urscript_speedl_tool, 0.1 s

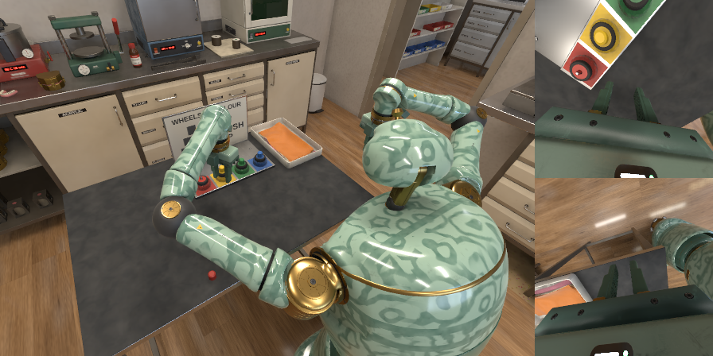R 369 563 749, 0 100 0, 49 0 -87, 22. L -134 595 639, 0 100 0, 88 0 -47, 38. Base. Camera 691, 1 68 73, 100 -2 0

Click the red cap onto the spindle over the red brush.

speedl(in_tool([0.000, 0.000, 0.000, 0.00, 0.00, 0.00]), a=5) # right
rq_move(204) # right
speedl(in_tool([0.003, 0.001, -0.001, 0.00, 0.00, 0.00]), a=5) # left
rq_move(168) # left
set_base([0.018, -0.110, 0.20])
